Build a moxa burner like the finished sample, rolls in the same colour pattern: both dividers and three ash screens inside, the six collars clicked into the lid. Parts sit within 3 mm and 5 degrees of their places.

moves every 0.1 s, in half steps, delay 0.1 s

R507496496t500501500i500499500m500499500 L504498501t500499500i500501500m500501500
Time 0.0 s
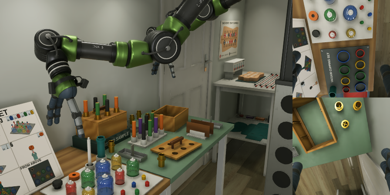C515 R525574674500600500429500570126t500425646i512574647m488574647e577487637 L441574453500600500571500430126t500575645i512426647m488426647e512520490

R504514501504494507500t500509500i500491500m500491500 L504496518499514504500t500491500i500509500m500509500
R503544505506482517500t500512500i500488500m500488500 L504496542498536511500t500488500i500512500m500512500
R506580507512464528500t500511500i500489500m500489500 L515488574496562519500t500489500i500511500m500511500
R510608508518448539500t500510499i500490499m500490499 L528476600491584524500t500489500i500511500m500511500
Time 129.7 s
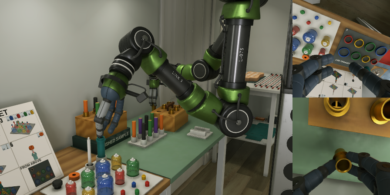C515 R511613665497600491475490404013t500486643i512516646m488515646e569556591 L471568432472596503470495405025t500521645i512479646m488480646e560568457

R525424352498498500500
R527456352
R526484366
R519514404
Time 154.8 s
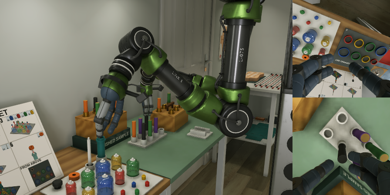C515 R499608597501600500526500404023t500479645i512519647m488519646e587567562 L471568432472596503470495405025t500521645i512479646m488480646e560568457

R502534500500500502500t500504500i500495500
R502520500i500495500m500496500
R502510500t500504500i500495500m500496500
Rt500504500i500495500m500496500
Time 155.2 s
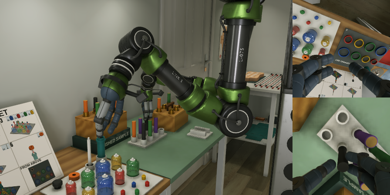C515 R500614597500600500527500404016t500483645i512515647m488515646e588567562 L471568432472596503470495405025t500521645i512479646m488480646e560568457

Ri500495500m500496500
Rt500499500i500495500m500495500
Rt500502499i500498499m500498499
Rt500508497i500495498m500495498
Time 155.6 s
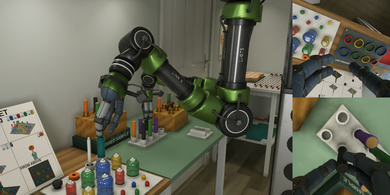C515 R500614597500600500527500404011t500484645i512511647m488512647e588567562 L471568432472596503470495405025t500521645i512479646m488480646e560568457

R502496500t500514494i500492496m500493496
R502478500t500514494i500491496m500492496
R502454502i500490496m500490496
R499430504t500512496
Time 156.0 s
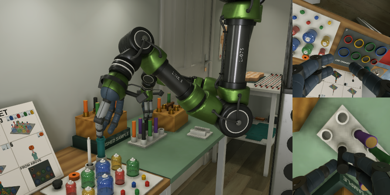C515 R500613597500600500526500404008t500487644i512511646m488512646e588567562 L471568432473596503470495405025t500521645i512479646m488480646e560568457

R497414515
R488416551
R482424593
R485432629498498498500
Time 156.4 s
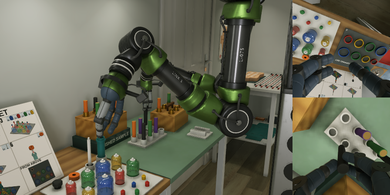C515 R498601601500600500526500404007t500487645i512511646m488512646e585566563 L471568432472596503470495405025t500521645i512479646m488480646e560568457

R498438649
R523442655
R552448649498498500500
R584458634
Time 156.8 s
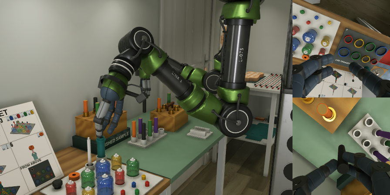C515 R498591623501600498527498404007t500487645i512511646m488512646e576564570 L471568432473596503470495405025t500521645i512479646m488480646e560568457

R607466617
R619478592500500500500
R616488568
R593500547
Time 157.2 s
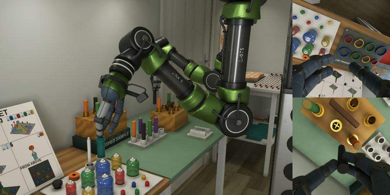C515 R513586641500600497528498404007t500487645i512511646m488512646e579563576 L472568432472596503470495405025t500521645i512479646m488480646e560568457

R567510527
R540510514
hold
hold
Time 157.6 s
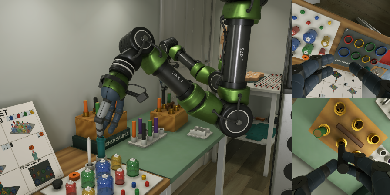C515 R524587646500600498528498404007t500487645i512511646m488512646e585565575 L472568432472596503470495405025t500521645i512479646m488480646e560568457

hold
hold
R504502497
hold
R504506497
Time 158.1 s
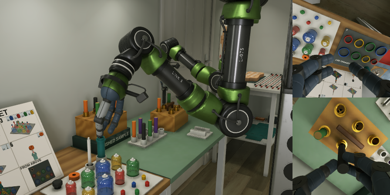C515 R524588646500600498528498404007t500487645i512511646m488512646e585565575 L471568432472596503470495405025t500521645i512479646m488480646e560568457

R504510499
R504522499
R502532500
R502540498
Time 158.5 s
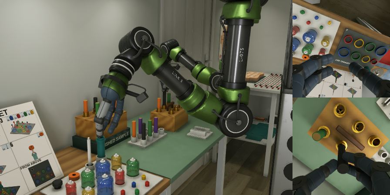C515 R524590646500600498528498404007t500487645i512511646m488512646e586565574 L471568432472596503470495405025t500521645i512479646m488480646e560568457

R502546498
R502552498
R502554498
R502550500
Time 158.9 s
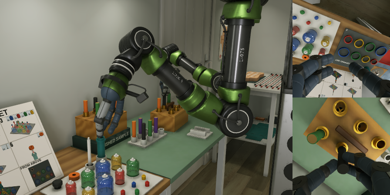C515 R524595646500600498528498404007t500487644i512511646m488512646e587566573 L472568432472596503470495405025t500521645i512479646m488480646e560568457

R504542499
R504528499
R504518497
hold
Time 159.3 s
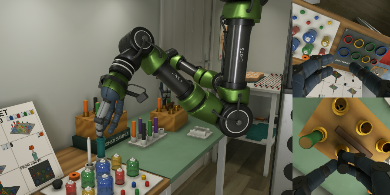C515 R524602646500600498528498404007t500487644i512511646m488512646e589566572 L471568432472596503470495405025t500521645i512479646m488480646e560568457

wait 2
R502504500t500505498i500495498m500495498
R502502500t500499500i500499500m500499500
Rt500498500i500502500m500501500
Rt500497500i500503500m500503500
Rt500497500i500504500m500504500
